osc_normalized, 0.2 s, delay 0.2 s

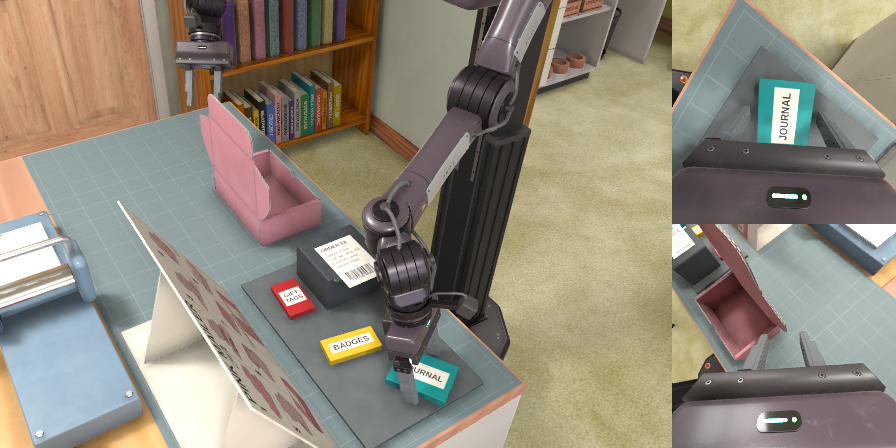R 547 -192 1042, 32 54 -78, 83 -55 -3, 44. L 480 507 884, -15 22 -97, 83 56 0, 96. Base. Camera 962 981 1711, -42 -65 -63, -85 52 4

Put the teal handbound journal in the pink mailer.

[0.000, 0.000, 0.000, 0.000, 0.000, 0.000, 0.20, 0.000, 0.000, 0.000, 0.000, 0.000, 0.000, -0.67, 0.000, 0.000, 0.000]
